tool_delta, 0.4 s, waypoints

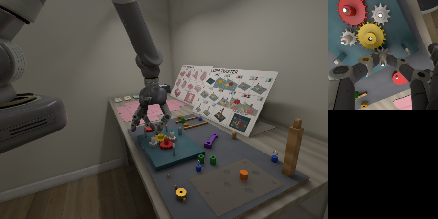R -58 291 664, 0 100 1, -97 0 22, 11, tips 0 -19 176, 30 95 177, 0 15 178, -30 101 174. Base. Camera 374, -2 32 95, 100 8 0

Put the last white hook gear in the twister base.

R500500513500500500489t500506498i500500500m500491497r500500500 B500500500
